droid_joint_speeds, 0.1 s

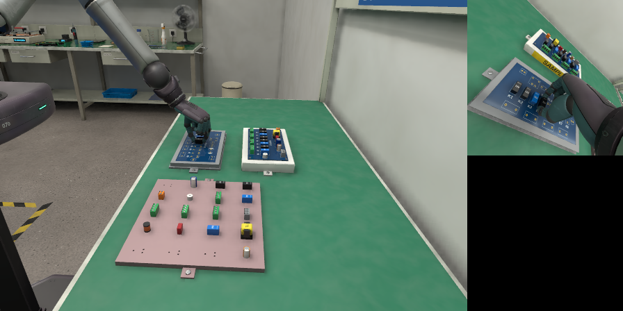R joints -69 60 -33 100 128 -4 -70, 489 320 22, 1 0 -100, 100 -2 1, 8, tips 15 31 124, 15 64 125, 7 45 63, -10 43 56, -22 42 51. Torso joints 732. Base. Camera 646 -589 422, -4 89 -45, 100 6 2

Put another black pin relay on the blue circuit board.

[0.02, -0.07, 0.03, 0.02, -0.03, -0.04, -0.02, 1.00, -0.010, -0.130, 0.040, -0.020, 0.120, 0.040, 0.000, 0.000, 0.000, 0.000, 0.000, 0.000, 0.000, 0.000, 0.000, 0.000, 0.000, 0.000, 0.00]
